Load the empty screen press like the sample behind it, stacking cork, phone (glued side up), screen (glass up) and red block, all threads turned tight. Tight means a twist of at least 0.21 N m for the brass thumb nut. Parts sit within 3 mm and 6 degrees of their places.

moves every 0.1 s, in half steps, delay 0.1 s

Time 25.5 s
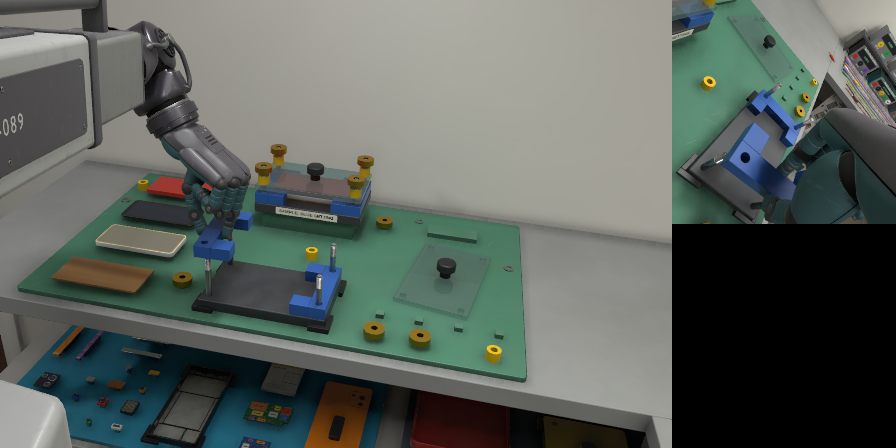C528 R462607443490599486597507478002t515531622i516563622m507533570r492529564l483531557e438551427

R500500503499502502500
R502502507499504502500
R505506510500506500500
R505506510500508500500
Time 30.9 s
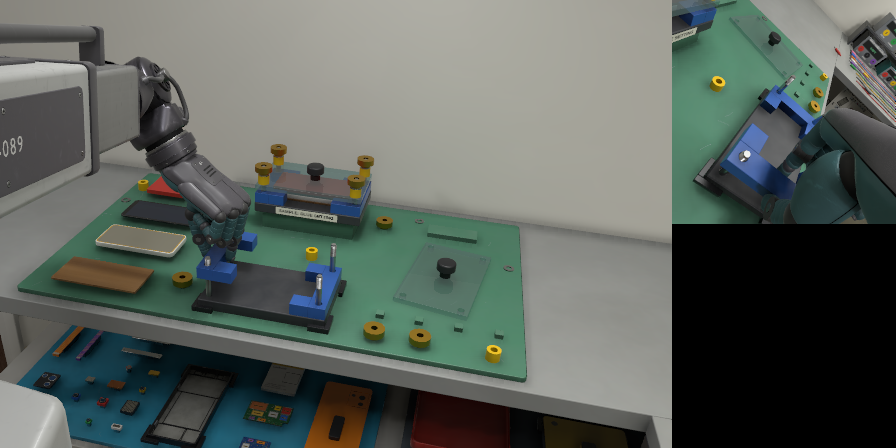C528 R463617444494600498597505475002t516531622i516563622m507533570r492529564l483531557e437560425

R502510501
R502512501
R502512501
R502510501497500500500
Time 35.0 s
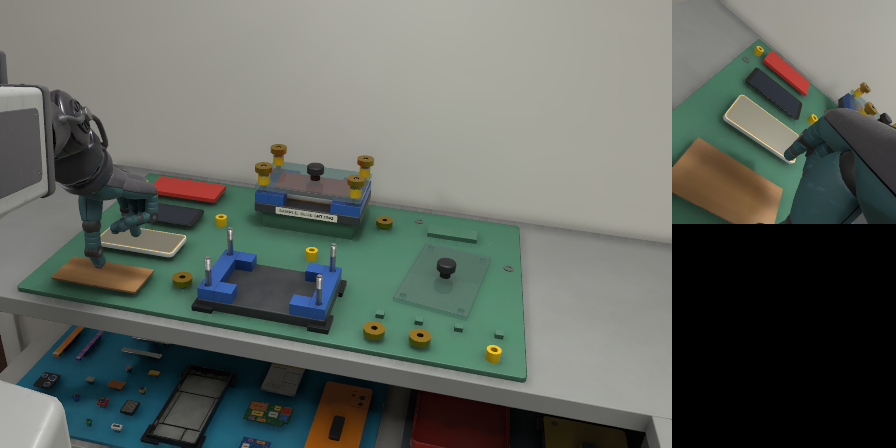C528 R428617446502600500528500596042t515506622i515589622m507537587r491531578l482532570e425559395

hold
hold
hold
hold
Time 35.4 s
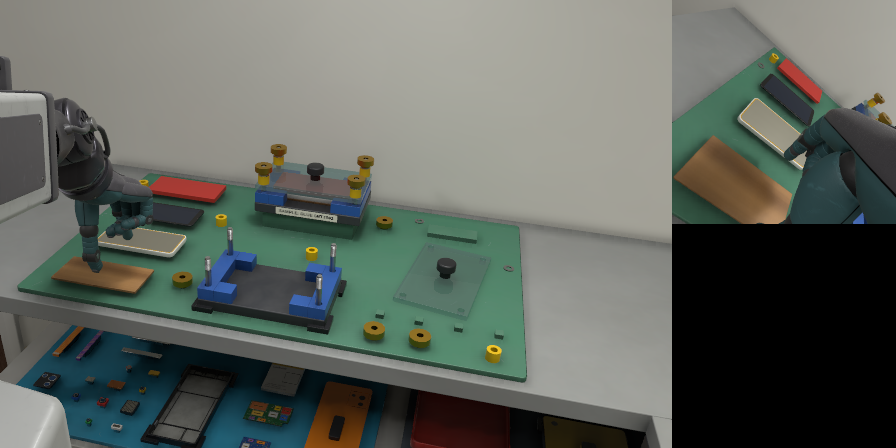C528 R426618446501600500522500598042t515506622i515589622m507537587r491531578l482532570e426561395

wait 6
R489518504500498500500
R479534506
R479540506
R485538505499500502500
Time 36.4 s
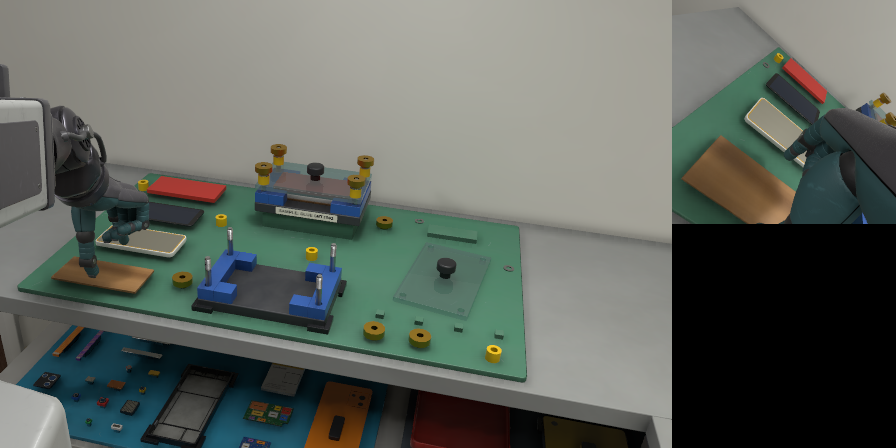C528 R424621447501600500521499598042t515506622i515589622m507537587r491531578l482532570e424563395

R490532505
R496526502
hold
R502504501
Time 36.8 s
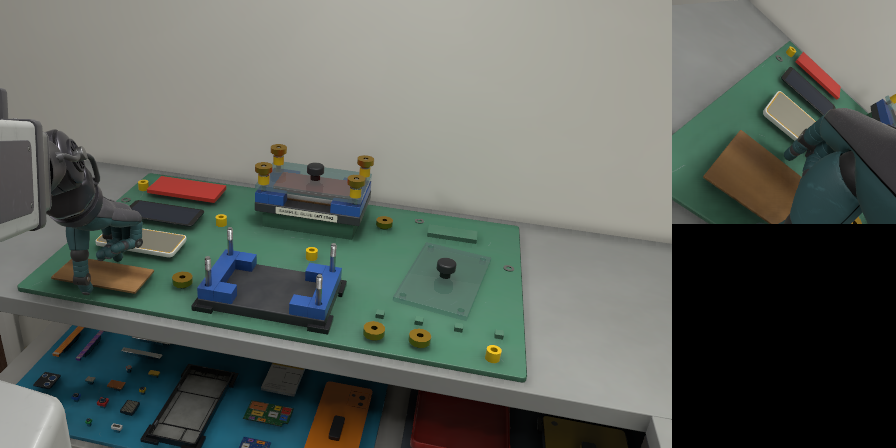C528 R422628447500600500521500598042t515506622i515589622m507537587r491531578l482532570e422569397

hold
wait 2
Rt500502500i500490501
Rt500505500i500487501
Rt500504500
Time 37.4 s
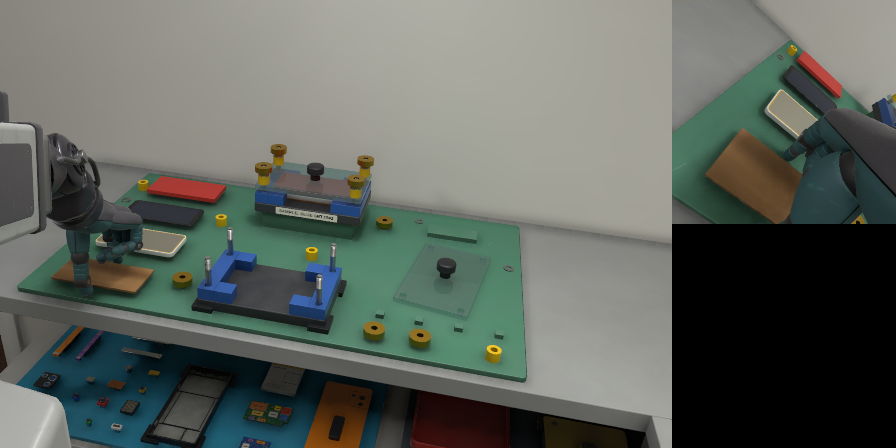C528 R422629447500600500521500598040t515506622i515587622m507537587r491531578l482532570e422569397

hold
Rt500501500i500499500m500499499r500500499
Rt501505500i501496500m500498496r500499496l501499497
Rl501499496
Rt500507500i500494500m500498496r500499496
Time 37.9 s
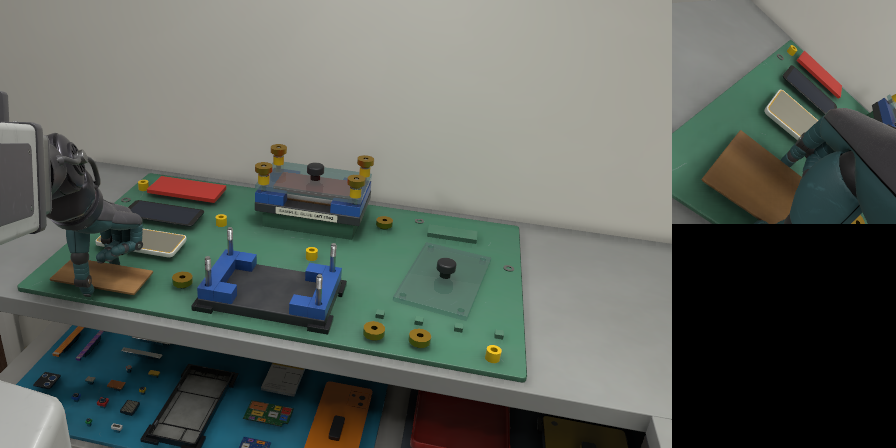C528 R422629447500600500521500598034t515508622i515579623m507536585r491531578l482532569e422569397

R502500501i500492500m500498496r500499496l501499496
R502494501m500498496r500499496
R502488501t500506499m500499496r500499496l501500497
R502480501m500500497r500499496
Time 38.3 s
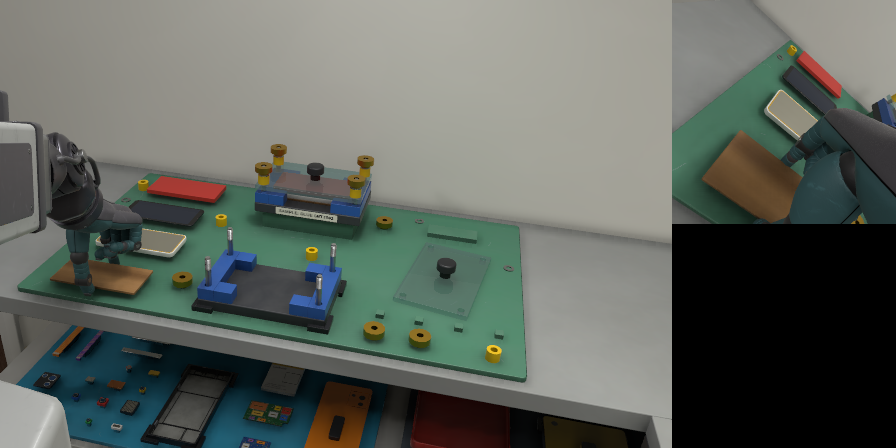C528 R422628447500600500521500598031t515509623i515578623m507533580r492530573l483530564e422569397

R502476501
R502480501m500500497r500500497l500500499
R502488501
hold
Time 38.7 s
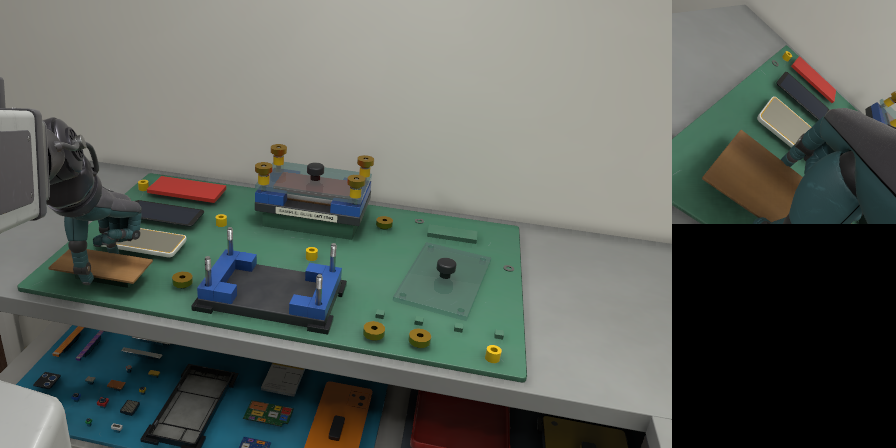C528 R422624447500600500521500598031t515510623i515579623m507533577r492529570l483531562e422565396

hold
R504498501
R524484500
R551466499497500500500
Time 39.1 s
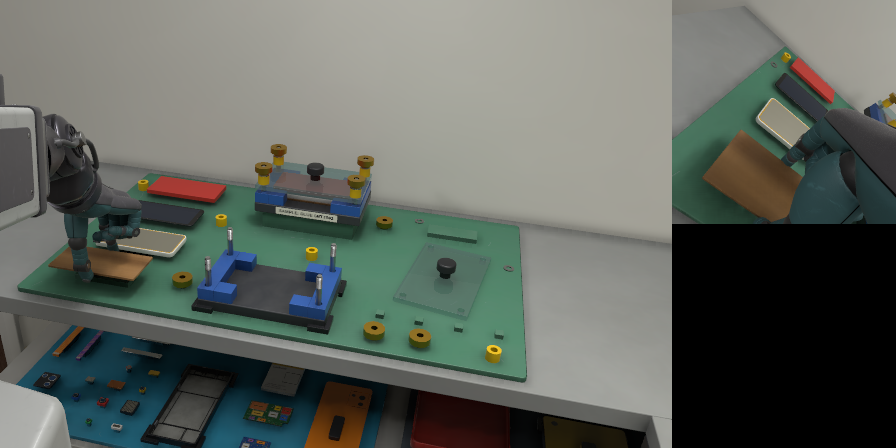C528 R422623447500600500521500598031t515510623i515579623m507533575r492529569l483531561e423565396

R576452497496500499500
R592446497496500499500
R599442495496500499500
R600446494496500499500
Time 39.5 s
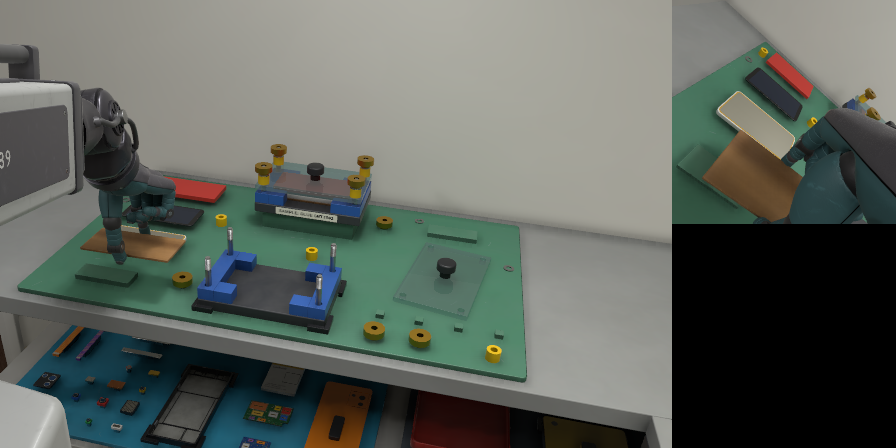C528 R437614447500600498521502598031t515510623i515579623m507533575r492529569l483531561e434557396

R606460494496500499500
R612478493494500498500
R614492490494500498500
R611502490
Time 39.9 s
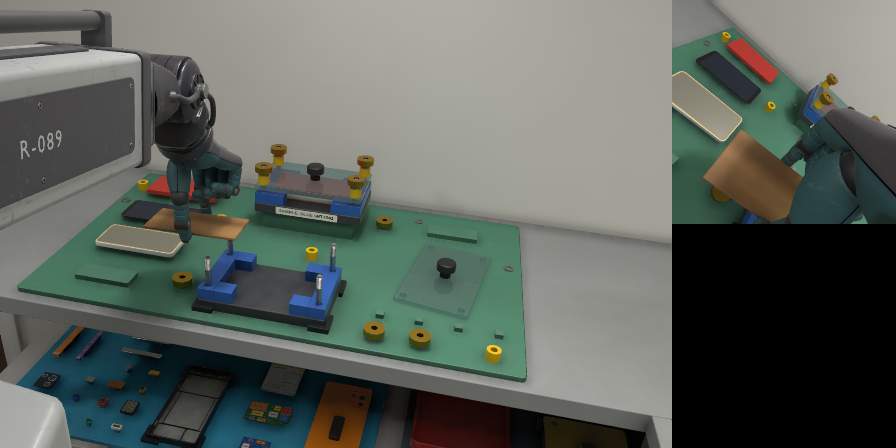C528 R459605445500600494521505598031t515510623i515579623m507533575r492529569l483531561e452549396

R596522490497500497500
R573542492497500497500
R539554497497500497500
R513558500
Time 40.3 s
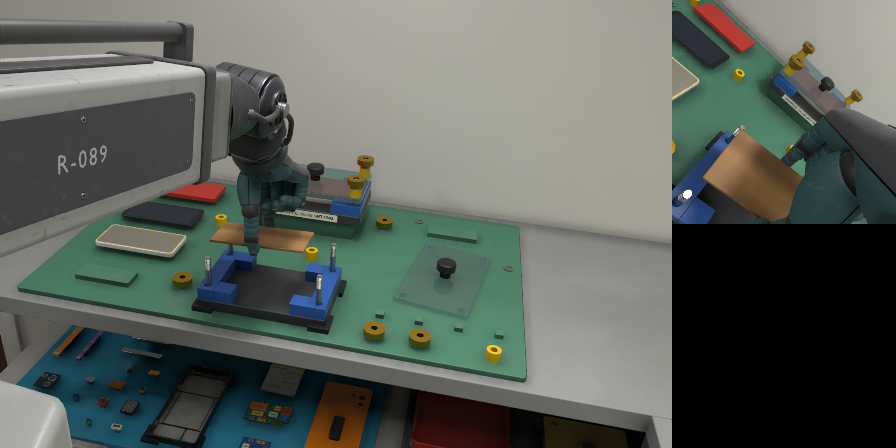C528 R479609442501600492521507598031t515510623i515579623m507533575r492529569l483531561e468552396

R502548501
R499532502
hold
R499504502
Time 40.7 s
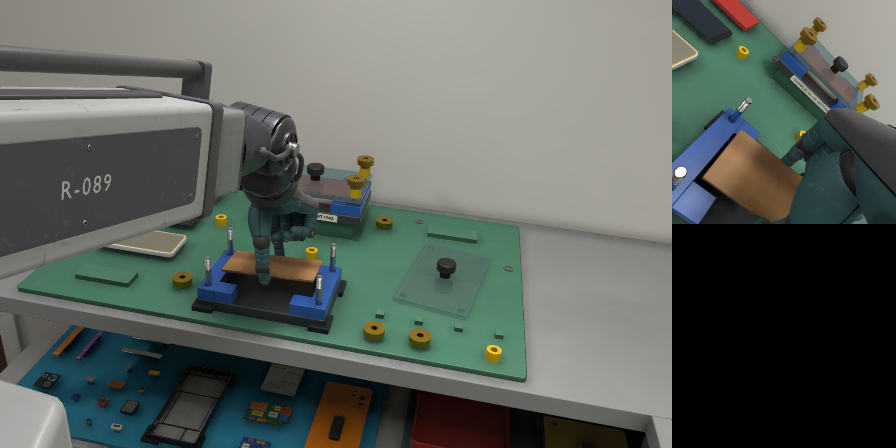C528 R481619442502600491521508598030t515510623i515579623m507533575r492529569l483531561e469560396

hold
Rt499505499r500500498
hold
R503504500
R503510500502502501500
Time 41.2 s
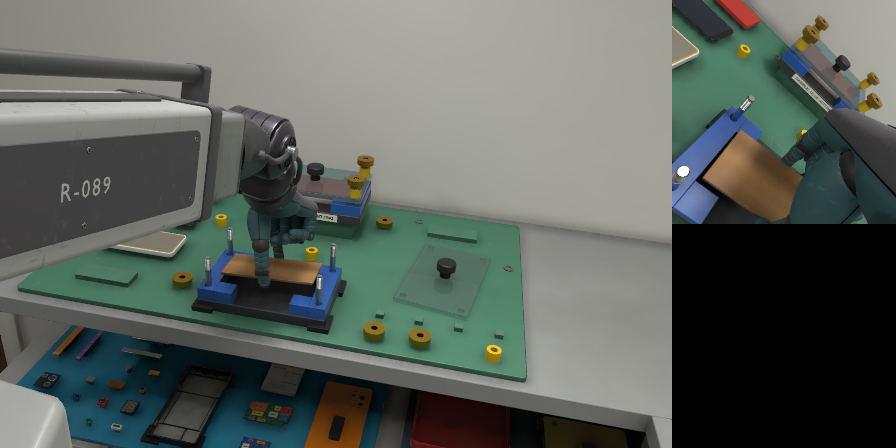C528 R481620442502600491521508597030t515510623i515579623m507533575r492529569l483531561e469560397

R500512500
R500510500
R499506502
R496504502
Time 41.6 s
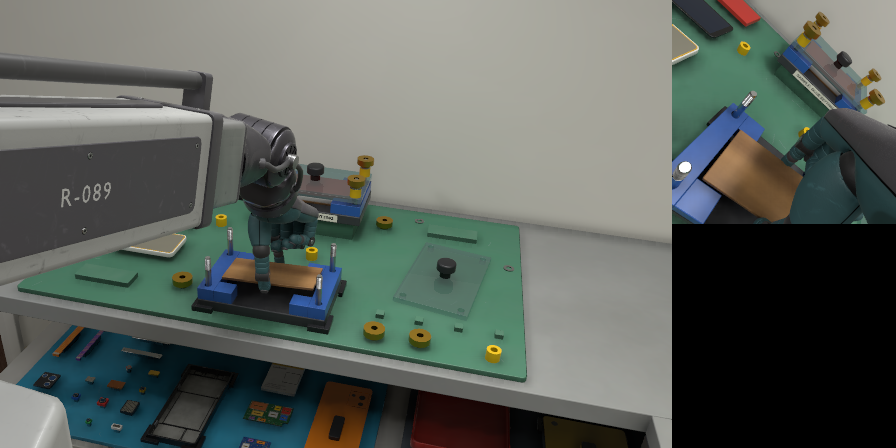C528 R481622442501600492522507597030t515510623i515579623m507533575r492529568l483531561e469562396

R497504503500500503500
R502504501501500508500
R503502503
R502502504
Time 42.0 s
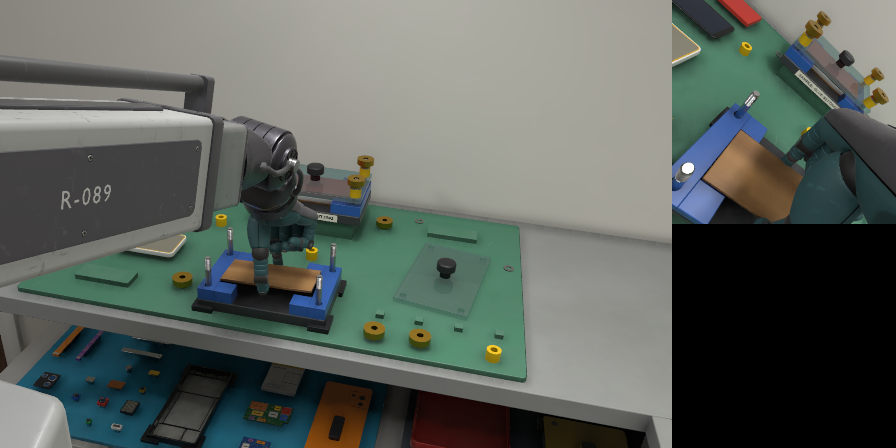C528 R481622442499600492521508597030t515510623i515579623m507533575r492529568l483531561e470563396

R500502503508500499500
R500504500515500497500
R501506498513500498500
R500510500
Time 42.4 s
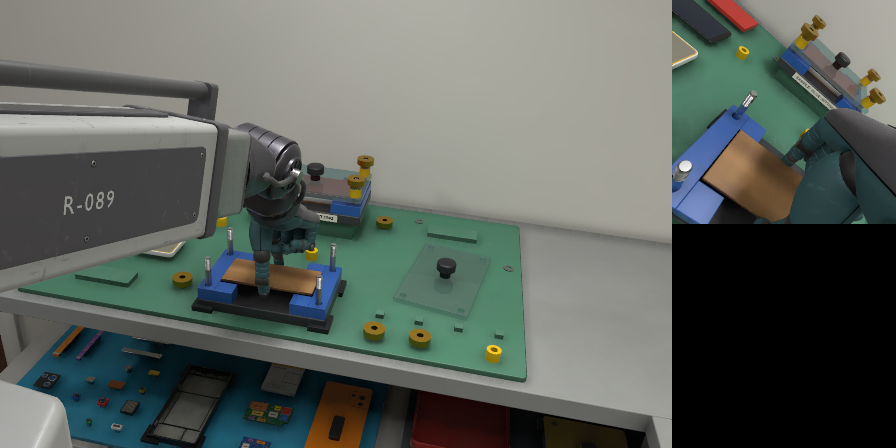C528 R481623442498600498521502598030t515510623i515579623m507533575r492529568l483531561e470564394

R500514500
R499512502
hold
R502500501
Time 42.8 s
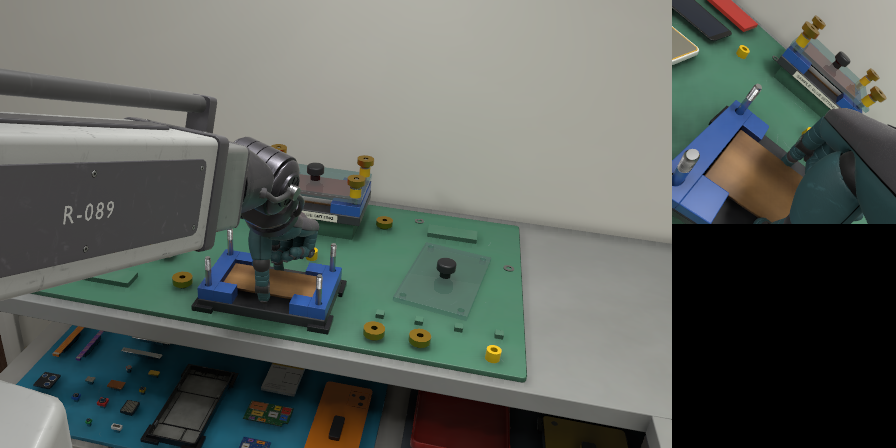C528 R481625442499600500521500598031t515510623i515579623m507533575r492529568l483531561e470566393

R502500501
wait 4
R499502502t500504499i501494500
Rt500502500i500498500r500500499
Rt500499500i499500500r500500499
Ri499500500r499500500
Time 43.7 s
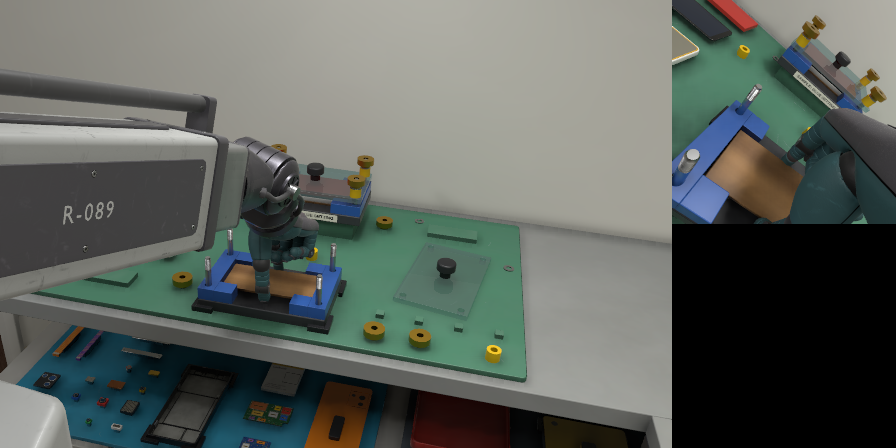C528 R481625442499600500521500598031t514510622i515580623m507533575r492529568l483531561e470566393

Rt500498500i501500500r499500500
Ri501500500r500500499
Rt500496500i500502500r501500500
R499496502t501494500i500504500
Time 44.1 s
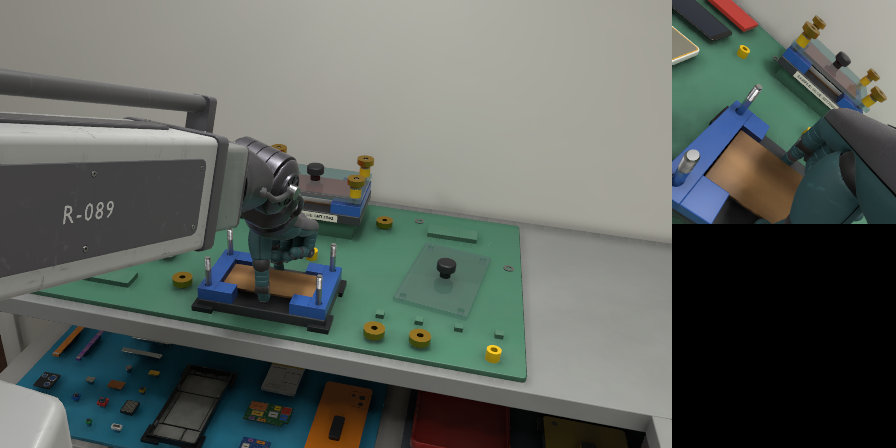C528 R481625442499600500521500598033t514509622i515581623m507533575r491529569l482531561e470566393

R489478509t501494500
R474454518m500501503r499500502l500500502
R450434531t500501500i500503500m500502507r499500503l500501506
R431428543501500498500m499502508r499502506
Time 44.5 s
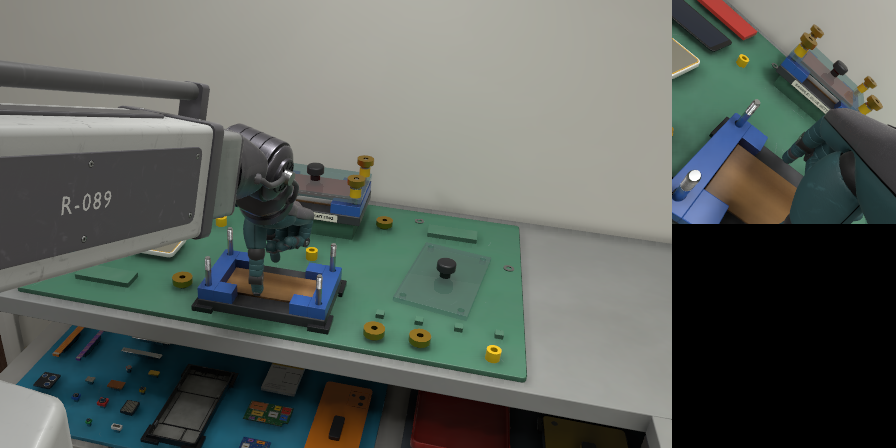C528 R478620444499600500521500598040t515504622i515585623m507533576r492529570l483531561e468562394

R413444555i500503500m499502507l500501505
R404466560500500500500m500501505r500501503l500501504
R398496563t500501500m500501503r500500502
R400518561500500500500m500501502r500500502l500501502
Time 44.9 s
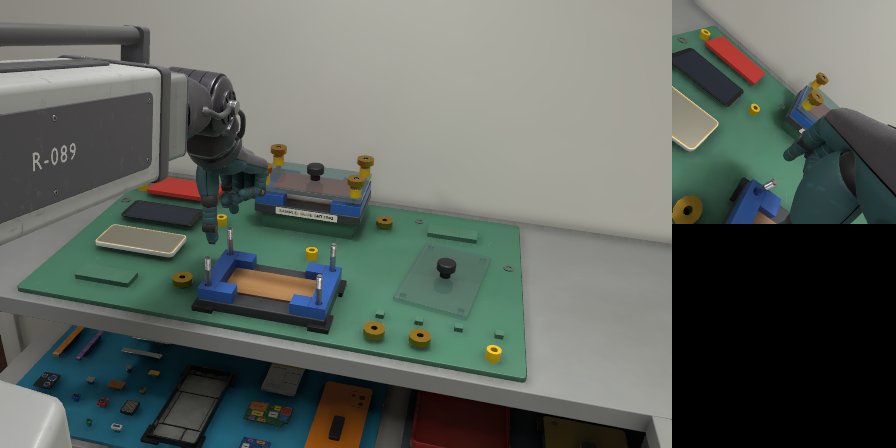C528 R461608454500600500521500598041t515505622i515588622m506535585r491531576l482532567e454553402

R410528555l500501502
R424528548
R439526537
R454524529l500500501
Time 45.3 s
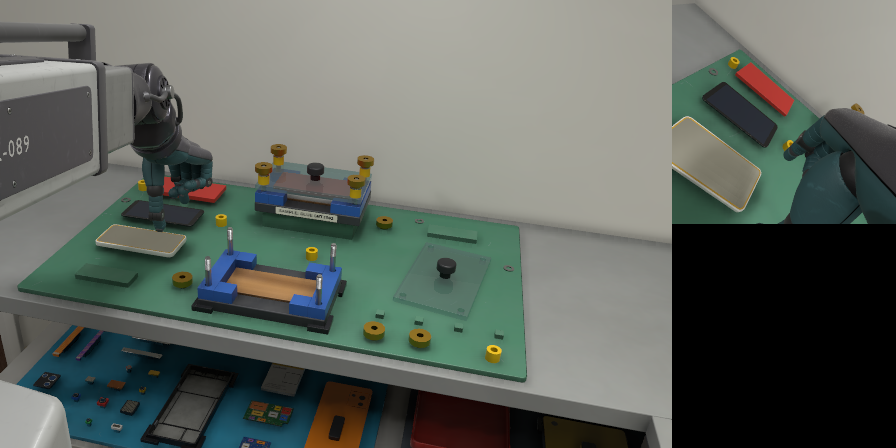C528 R441613466501600500521500598041t515506622i515588622m506536587r491531578l482532569e438557414

R470520519
R484516510
R496508505
hold
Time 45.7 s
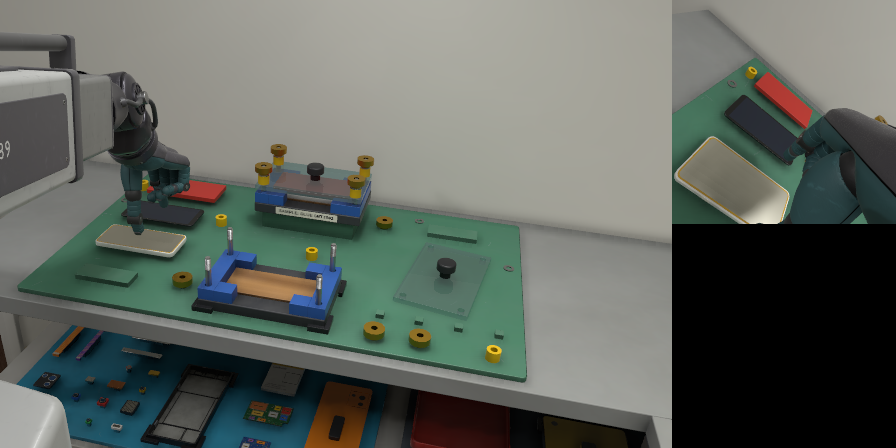C528 R434617470500600500521500598041t515506622i515588622m506536587r491531578l482532570e432561418

R502500501
hold
R499504502
R490516502
R482530506
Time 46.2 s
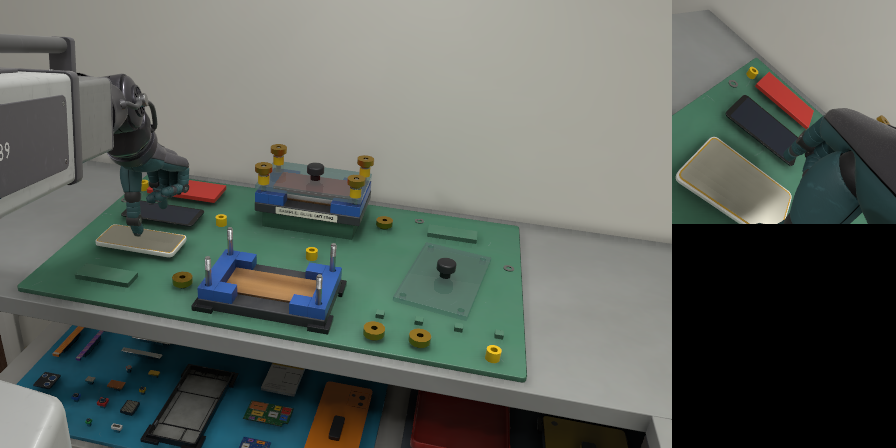C528 R434618470500600500521500598041t515506622i515588622m506536587r491531578l482532570e432561418

R479538506
R482540506
R490534502
R496524502
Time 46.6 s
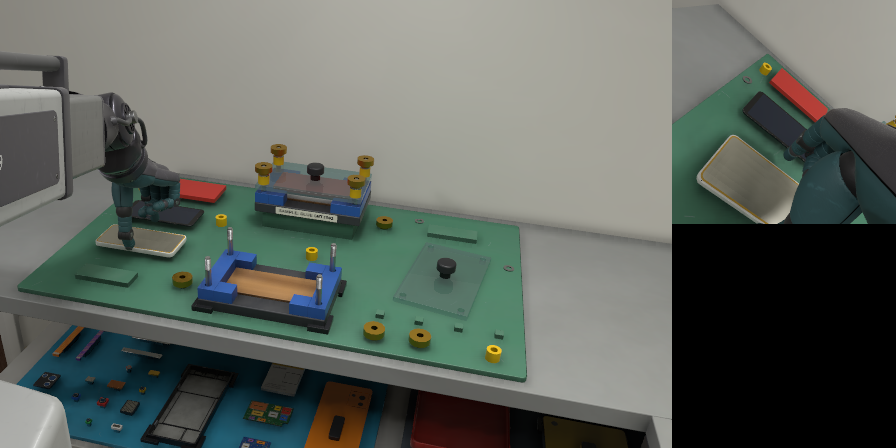C528 R430625471500600500521500598041t515506622i515588622m506536587r491531578l482532570e428567419

R502512501
R502504501
hold
hold
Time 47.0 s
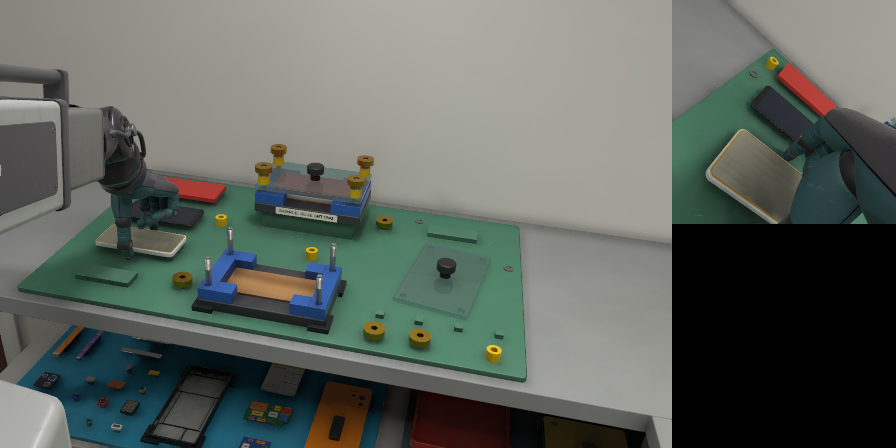C528 R429628471500600500521500598041t515506622i515588622m506536587r491531578l482532570e428570420

Ri500499500
Rt500504500i500495501
Ri500495501
Ri500494501
Ri500495500
Rt500501500
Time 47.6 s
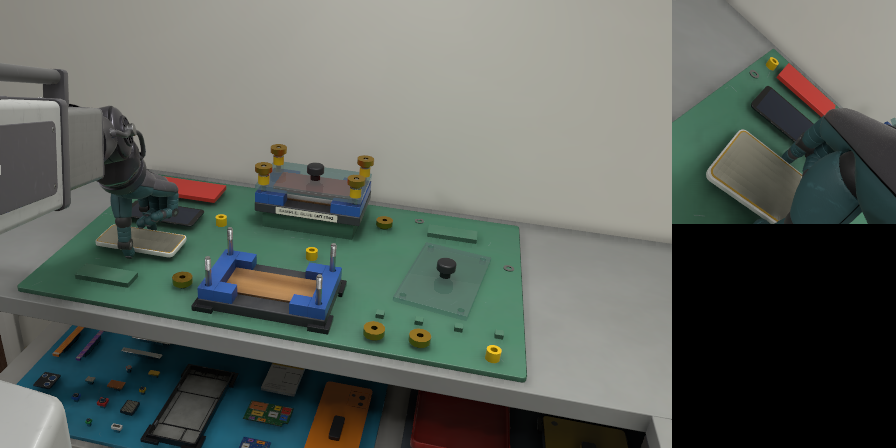C528 R429628471500600500521500598036t515509622i515584623m506536587r491531578l482532570e428570420

Rt500502500i500502500
Ri500498500r500500499
Rt500506499i500493500m500499497r500499497l501499498
Rt501509499i501489500m500498496r500499496l502499496
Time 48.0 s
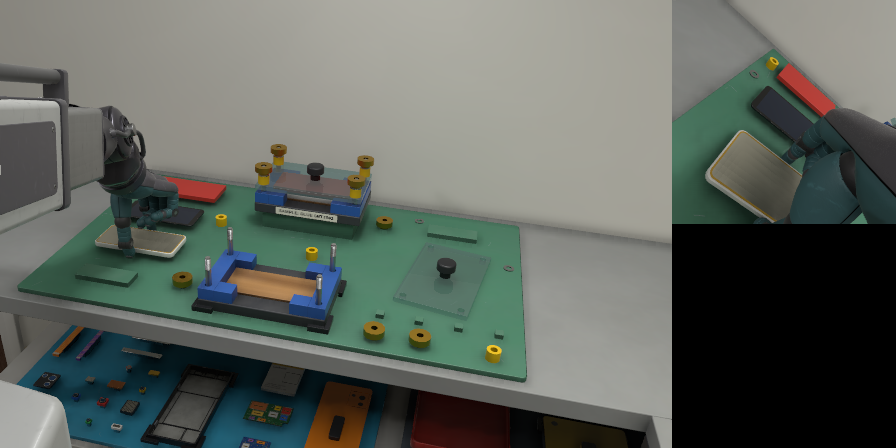C528 R429628471500600500521500598033t515511622i515582623m506536587r491531578l482532570e428570420

Rm500498496r500499496
Rt501512499i501488500m500498496r500499496l502499496
Rm500498496r500499496l501499496
Rm500499496r500499496l501499496
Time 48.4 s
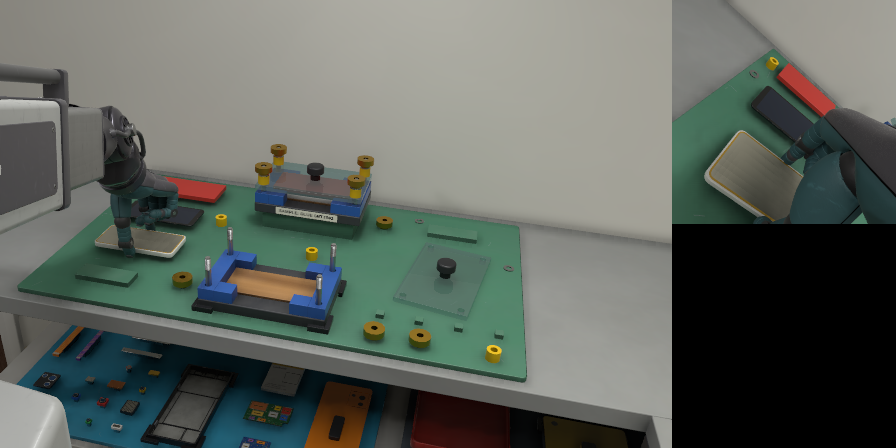C528 R429628471500600500521500598030t515511622i516580623m506534581r492530574l483531565e428570420

R502498501m500499496r500499496l501499496
R502494501i500489499m500499496r500499496l501500497
R502490501m500499496r500499496
R500482500m501499496r500499496l500501498
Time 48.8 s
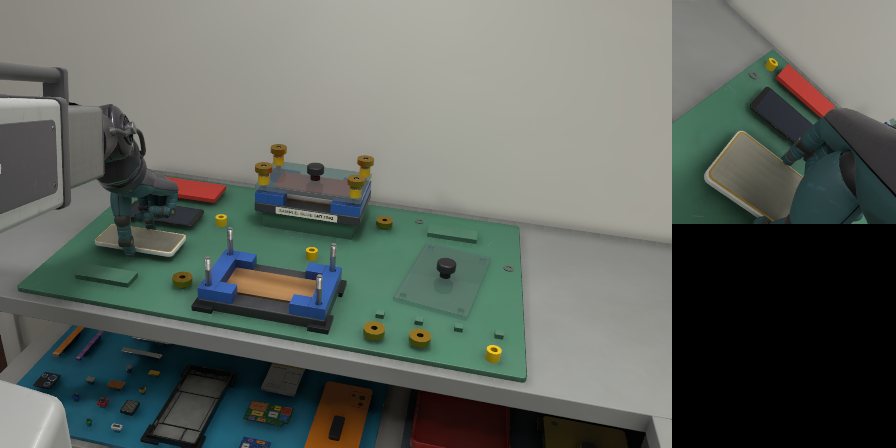C528 R429627471500600500521500598029t515511622i515579623m506532576r492528570l484530560e428570420

R500476500m501499496r500500496
R502478501
R502486501m500500497r500500497l500500499
hold
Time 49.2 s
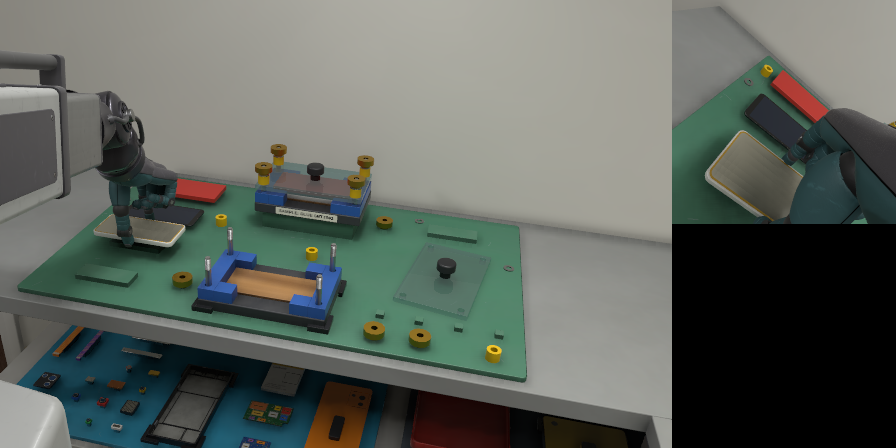C528 R429623471500600500521500598029t515511622i515579623m507531572r492528566l483531558e428566419

hold
hold
R518476492498500499500
R538452480
R559434469497500500500
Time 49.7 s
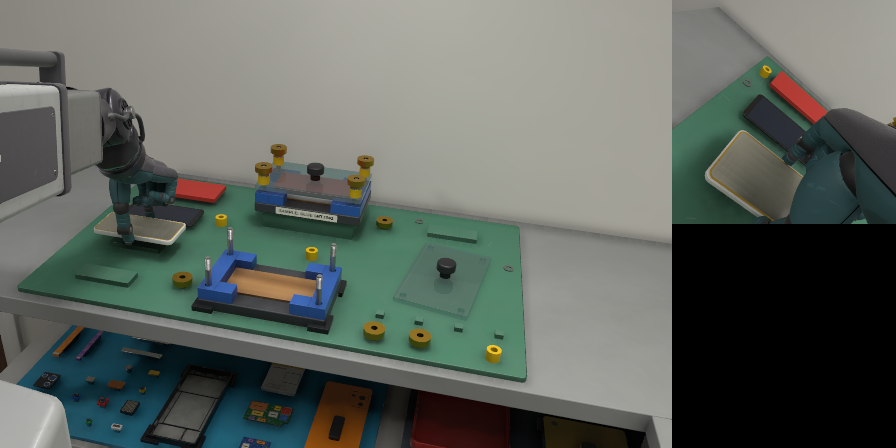C528 R430621470500600500521500598029t515511622i515579623m507532570r492528565l483531557e429564419

R572430462494500500500
R586440455496500499500
R593456451496500499500
R597476446494500498500
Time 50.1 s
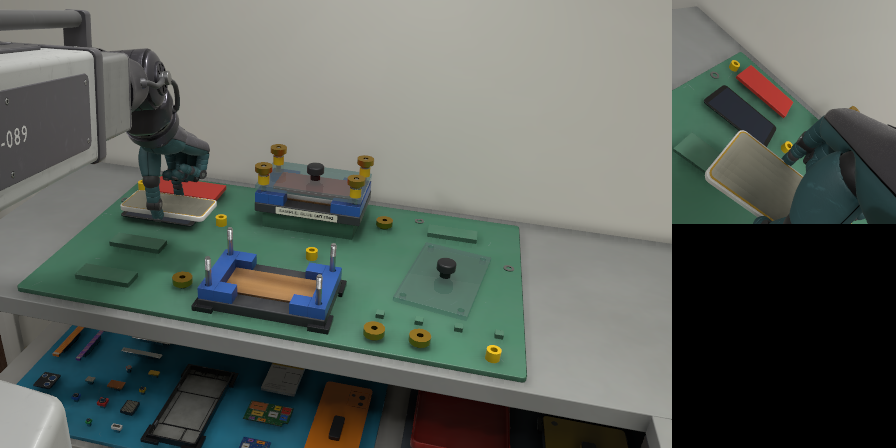C528 R445607462501600497521502598029t515511622i515579623m507532570r492528565l483531557e441552411

R599488446494500498500t499511498m500501499r500501498
R601498444494500498500
R599506446494500498500
R589522452494500498500
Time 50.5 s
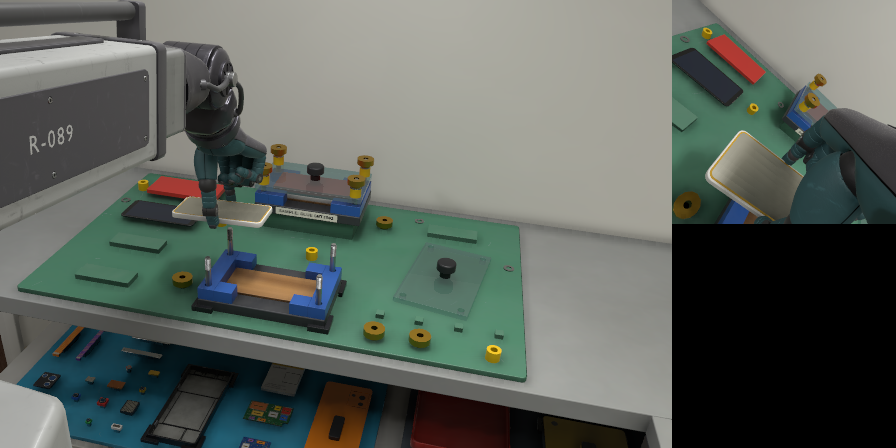C528 R466604450501600494521506598029t514512622i515580623m507532569r492528565l483531556e457548402

R572540462494500498500
R542554478
R515558495
R502546501
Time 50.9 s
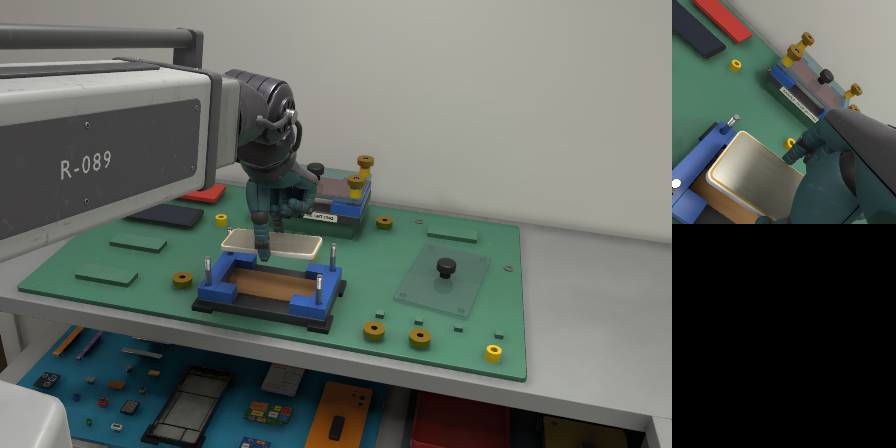C528 R481612442502600491521508597029t514512622i515580623m507532570r492529564l483531556e469554396

R499530502
R499516502
hold
hold
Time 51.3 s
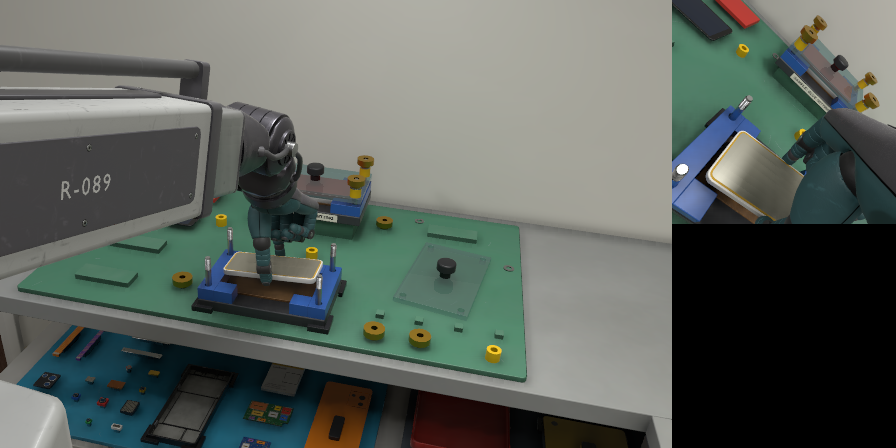C528 R481619442503600491521509597029t514512622i515580623m507532570r492529564l483531556e469560396

hold
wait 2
R500504500499502502500
R500508500
R499510502500502503500
